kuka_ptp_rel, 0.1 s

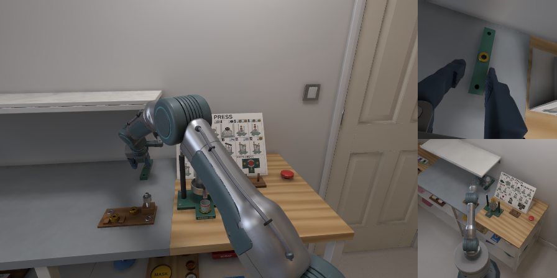R joints -34 48 67 -32 40 -124, 745 377 56, 57 -2 -82, -3 -100 1, 43. Torso joints 71. Base. Camera -180 167 515, 93 -8 -35, -9 -100 -1

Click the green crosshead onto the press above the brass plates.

PTP_REL {A1 0.68, A2 2.19, A3 -4.04, A4 1.38, A5 1.32, A6 -2.17}
